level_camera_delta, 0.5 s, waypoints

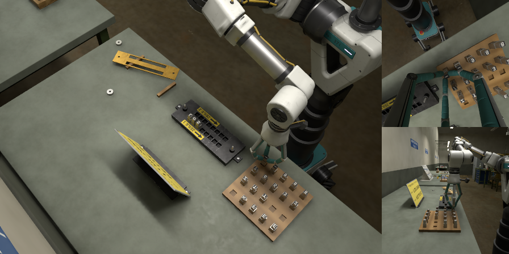R 244 1030 512, 0 100 0, -28 0 -96, 12, tips 0 -11 200, 12 7 199, -10 6 200. Base. Camera 1090, 0 85 52, 100 0 0

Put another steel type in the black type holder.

R435439540500500500488t500506498i491495497m509496496 B500500500
